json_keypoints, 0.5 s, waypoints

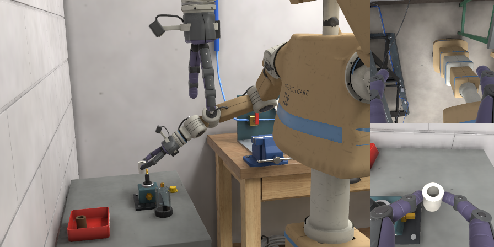R 446 -555 969, 83 -4 -56, -5 -100 0, 24, tips 0 -20 146, 0 21 146. L 393 246 1334, 0 0 -100, 0 -100 0, 126, tips 0 75 146, 0 -74 147. Base. Camera 560 1031 1457, -17 -96 -21, -98 18 -4
{"right": {"points": [346.0, -549.8, 1036.1, 446.7, -533.1, 969.3, 444.4, -576.8, 969.4], "thumb": [0.0, -19.7, 145.9], "index": [0.0, 20.6, 145.9]}, "left": {"points": [393.3, 245.9, 1453.7, 393.0, 173.1, 1333.6, 392.9, 319.2, 1333.8], "thumb": [0.0, 74.6, 146.0], "index": [0.0, -74.1, 146.5]}, "base": [0.0, 0.0, 0.000]}

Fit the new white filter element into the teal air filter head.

{"right": {"points": [338.9, -443.3, 1092.8, 440.2, -449.9, 1027.2, 434.2, -478.3, 1027.2], "thumb": [0.0, -9.9, 142.2], "index": [0.0, 6.2, 140.8]}, "left": {"points": [393.4, 246.1, 1453.6, 393.3, 173.2, 1333.6, 393.3, 319.3, 1333.7]}, "base": [-0.1, -0.1, -0.001]}
